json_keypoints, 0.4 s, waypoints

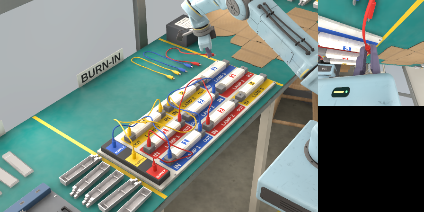R 650 -230 866, -22 -17 -96, 62 -78 0, 10. Base. Camera -181 1002 1750, 53 -59 -61, -77 -64 -4
{"arm": {"points": [675.9, -210.1, 980.9, 640.5, -218.5, 865.6, 659.3, -242.4, 865.5]}, "base": [0.0, 0.0, 0.000]}

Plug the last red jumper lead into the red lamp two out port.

{"arm": {"points": [563.9, -196.3, 1057.1, 570.2, -170.4, 939.4, 588.3, -188.5, 939.2]}}
